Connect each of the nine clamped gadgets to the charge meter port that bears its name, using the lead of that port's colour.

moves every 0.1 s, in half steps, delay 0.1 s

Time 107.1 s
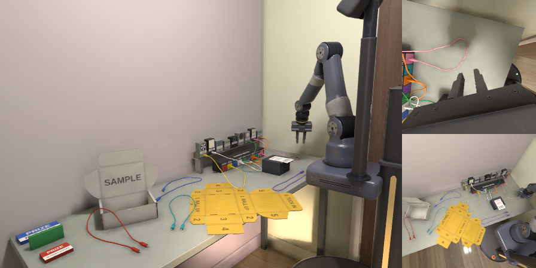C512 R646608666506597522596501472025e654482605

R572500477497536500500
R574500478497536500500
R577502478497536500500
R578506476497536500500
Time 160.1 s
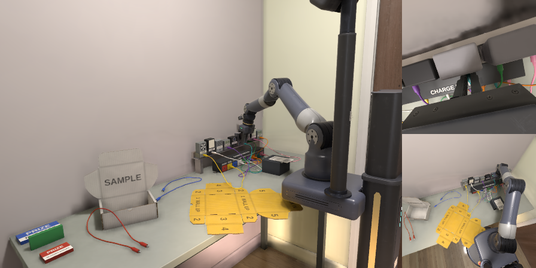C512 R564614695483597516571500571010e598522612

R489496512
R485496514
R481496516
R481496516
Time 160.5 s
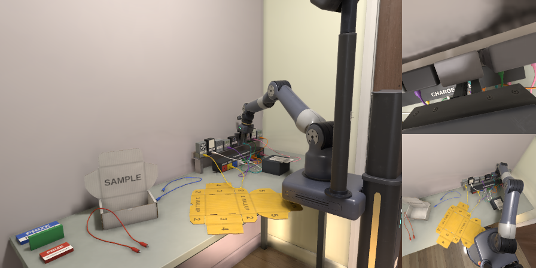C512 R563614697485598515571500570010e597526614

hold
hold
R484498515
R485500514
R494500505
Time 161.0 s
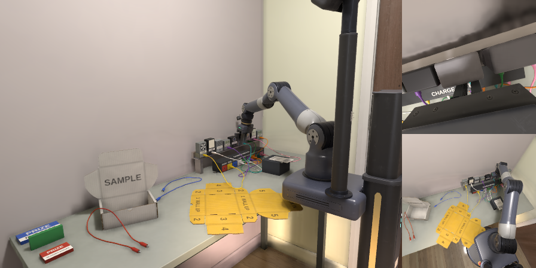C512 R563614697485598514571501570010e597527614

R502500497
R505500494
hold
hold
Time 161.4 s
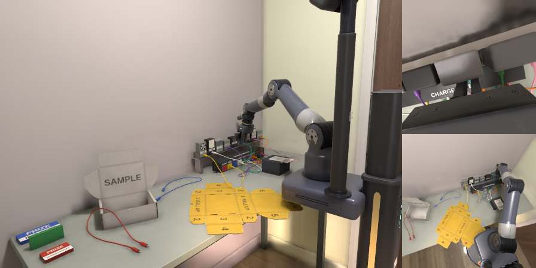C512 R563614697483597517571500570010e598524613

R502498494498498499515
hold
hold
hold
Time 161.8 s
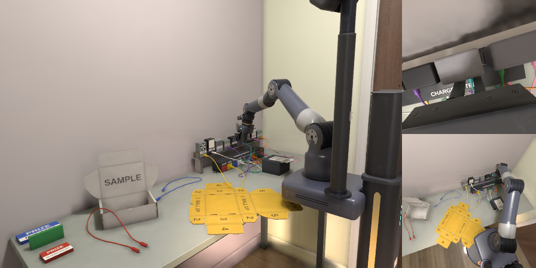C512 R563614696484597516570500571024e598524613

R502496497
R507480490
R508464479500498500500
R492462460500488500500
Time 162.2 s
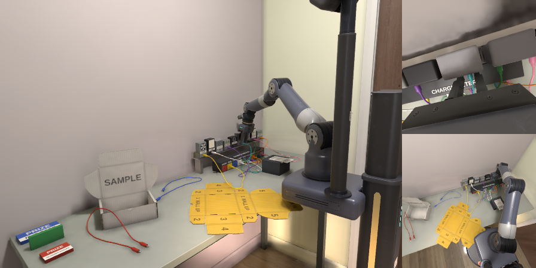C512 R564611695484597516570500571025e598522612

R473472445500478500500
R457482436500468500500
R450490433500464500500
R446494435500464500500
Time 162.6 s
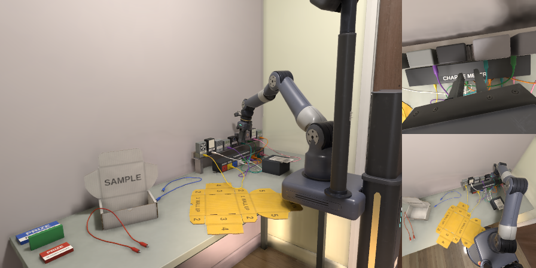C512 R557606683481597513556500583025e597513605

R448496439500464500500
R451498442500462500500
R451500442498462499500
R453500446498464499500
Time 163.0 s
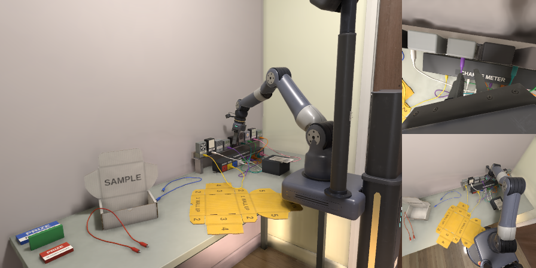C512 R544606669479597506527500596025e591509599

R455498447500464500500
R456498448500464500500
R456498448500462500500
R456498448500462500500
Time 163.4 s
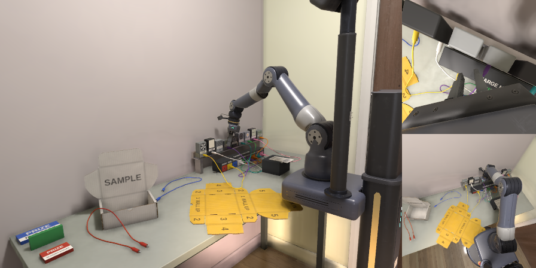C512 R535606659478598501504500600025e588508596

R458498449500464500500
R460498450500464500500
R460498450500462500500
R460498450500462500500
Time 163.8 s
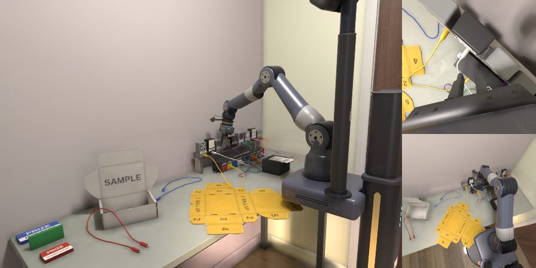C512 R524606647479598494472500596025e582508591

R460498450500464500500
R461498449500464500500
R461500452500464500500
R461500452500464500500
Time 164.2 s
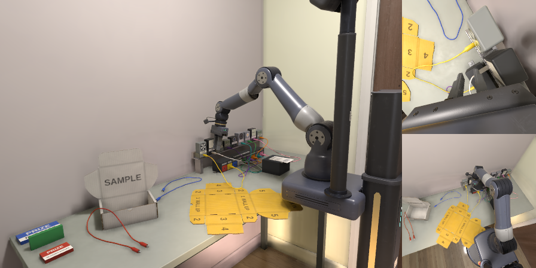C512 R516606638481598490450500586025e578508589

R460498450500462500500
R460496450500462500500
R460498450500464500500
R458498449500464500500
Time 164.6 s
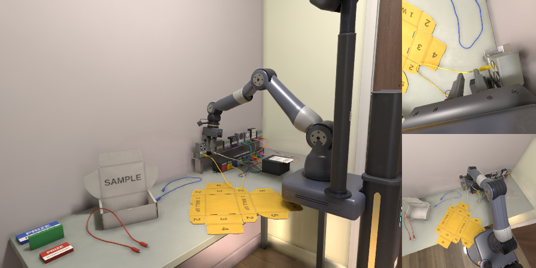C512 R507606627486598485427500569025e572510585

R457498446500462500500
R456498445500462500500
R456500445500464500500
R456500445500464500500
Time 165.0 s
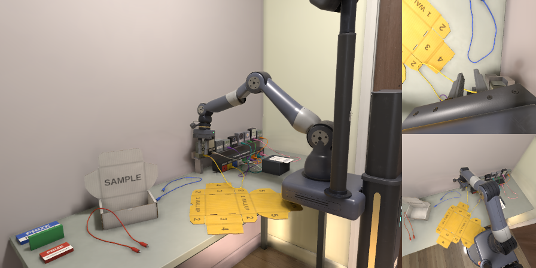C512 R497606616491598482411500546025e566513581

R454500444502464501500
R449504440502464501500
R451510442500466500500
R458522449500468500500
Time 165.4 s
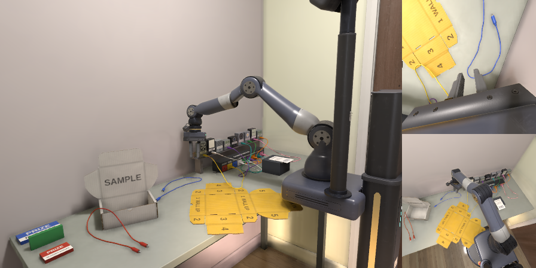C512 R485608602497598481401500517025e556520575

R468530462499474502500
R482530477499484502500
R492526487
R499514494500498500500
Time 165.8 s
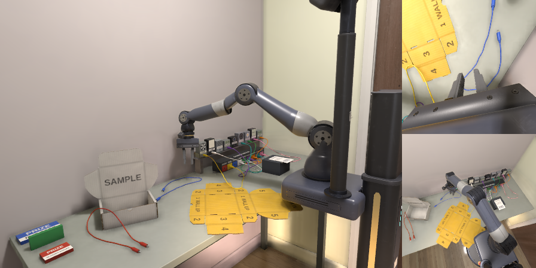C512 R480614596500598480400500504025e552525573

R503504500
hold
hold
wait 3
R504498501
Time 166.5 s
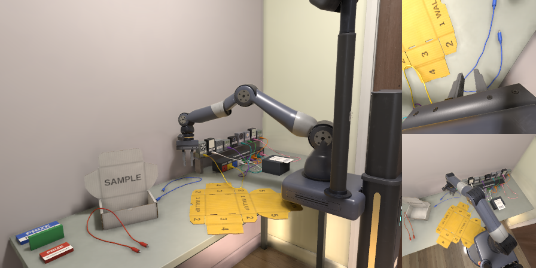C512 R480615596500598480400500503025e551527573

hold
hold
hold
B500504500
B500516500
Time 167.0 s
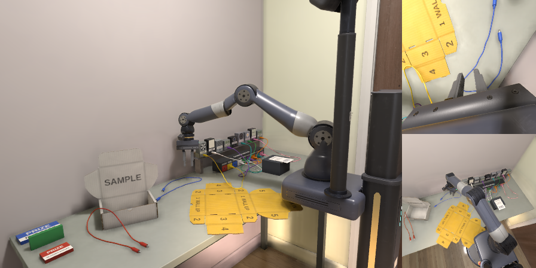C512 R480615596500598480400500503025e551527573

B500531501
B499545501
B499552501
B499551501
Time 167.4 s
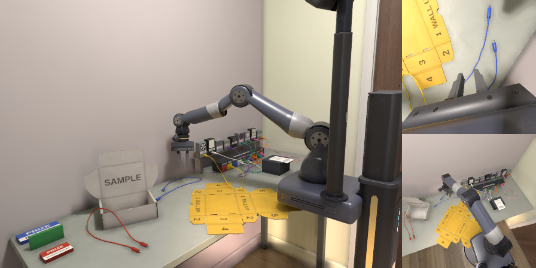C512 R472615588500598480400500503025e543526564

B500543502
B500530501
B500513500
hold
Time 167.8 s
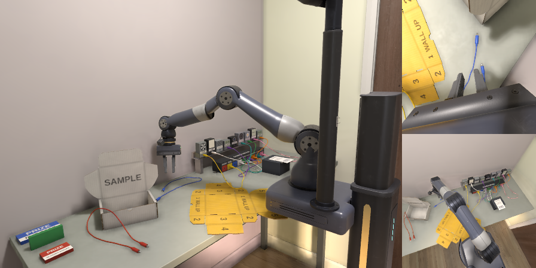C512 R458615573500598480400501503025e529526551

hold
hold
hold
hold
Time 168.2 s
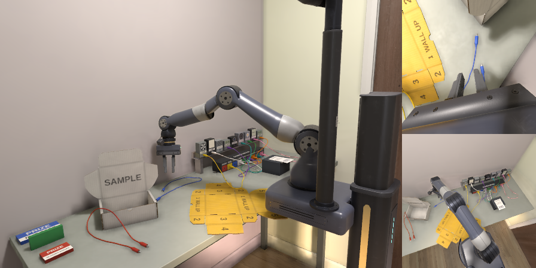C512 R458615573500598480400500503025e529526550

hold
R494514505502502501500
R484530511504502501500
R474550518508504499500
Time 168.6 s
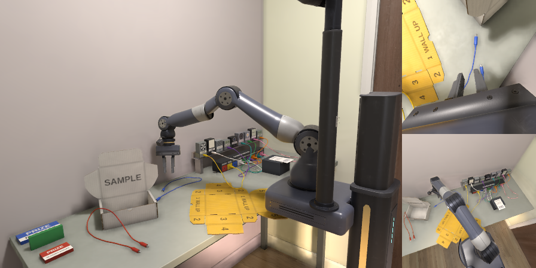C512 R457617574500598481400500504025e527530551

R466562522513506500500
R469570522512506501500
R476566519512506501500
R486554512
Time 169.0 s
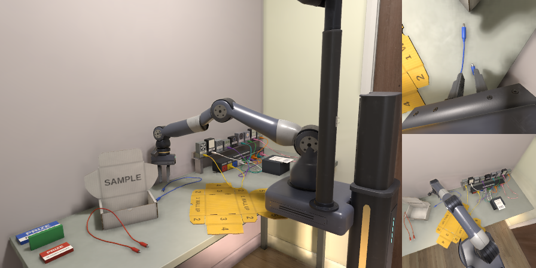C512 R450629578500599488400501507025e523541552

R496538505
R502526501502502501500
R503518500
R501508498
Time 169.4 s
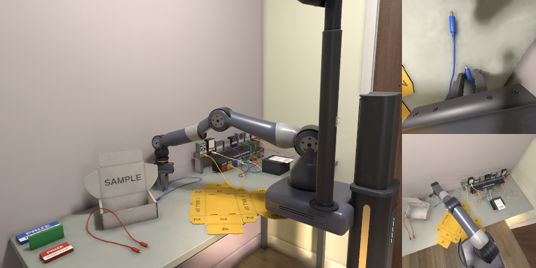C512 R448639579499600491400500509025e521550552

hold
hold
R503502500499500502475
hold
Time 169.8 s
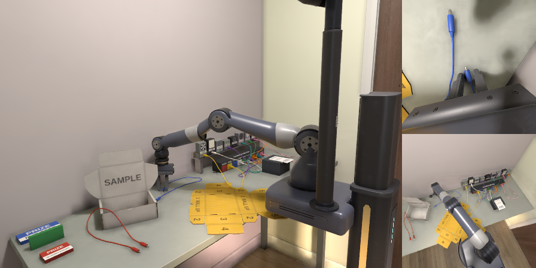C512 R448640579499600491400500509025e521550552

hold
hold
hold
R500502500
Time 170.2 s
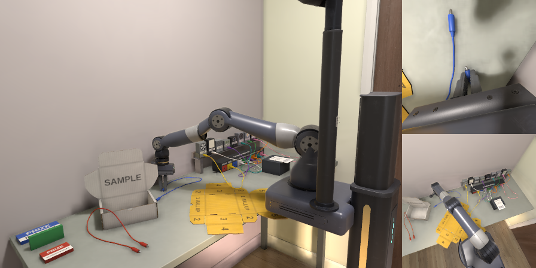C512 R448640579499600491400500509010e521550552

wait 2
R503480500
R506456499
R526432499500506500500
R548424496498514499500
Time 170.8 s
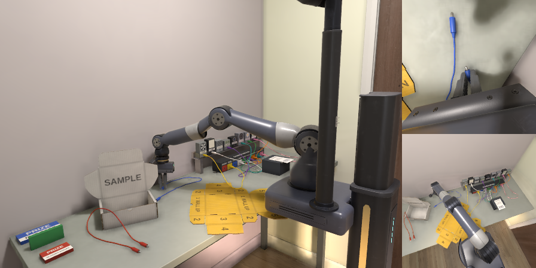C512 R449634579499600491400500510010e523542551

R562424494497524500500
R572432494496532499500
R574444498496536499500
R574452505494536501500
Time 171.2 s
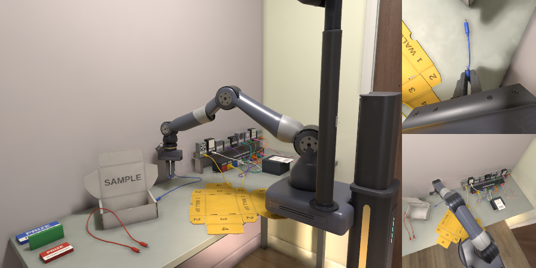C512 R463619578497599489404500529010e534519550

R574460510496536502500
R572468516496536502500
R571474518496538502500
R570478522496538502500
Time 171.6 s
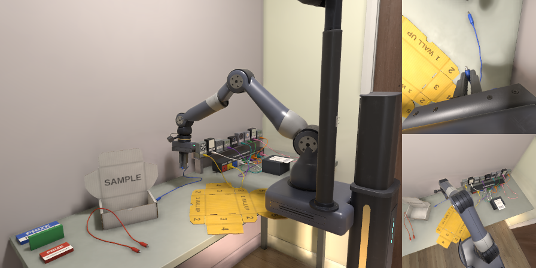C512 R478611581491599488416499555010e546506551

R568482526496536502500
R566484529496536502500
R566486529496538502500
R564488528498536503500
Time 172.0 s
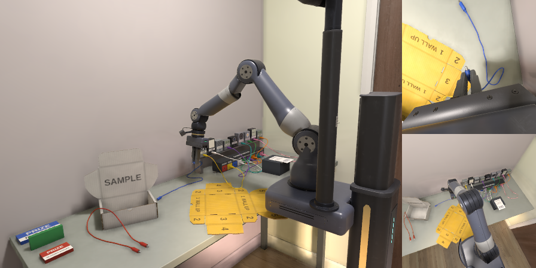C512 R492608586486598488435500576010e556499552

R563492529499536502500
R562492531499536502500
R561492533498536503500
R561492535499538504500
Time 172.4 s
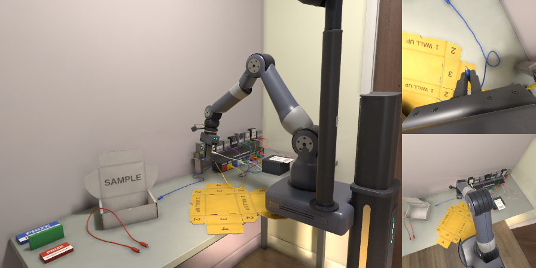C512 R504606592482598491455500589010e563495552

R560496537499538504500
R557496537499536504500
R559496539500536503500
R559496541500536503500
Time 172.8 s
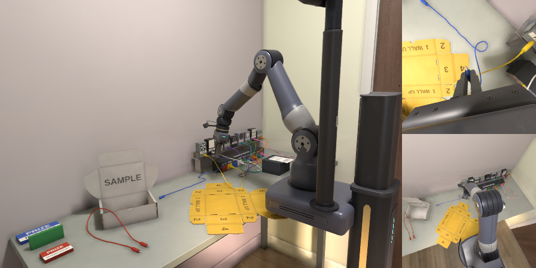C512 R517605600476597496482500598010e571492554

R558500543499536504500
R558500546499538504500
R559502549500538503500
R557502550502536504500
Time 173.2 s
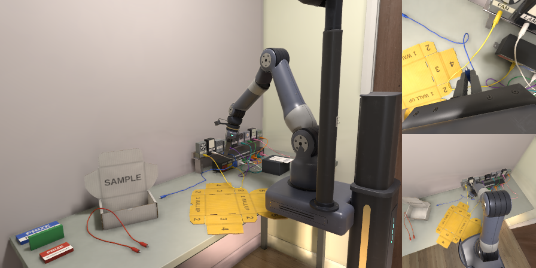C512 R529605609473596502510500600010e577490555

R556504552502536504500
R557504555502538504500
R559506559502538504500
R560508560503536502500
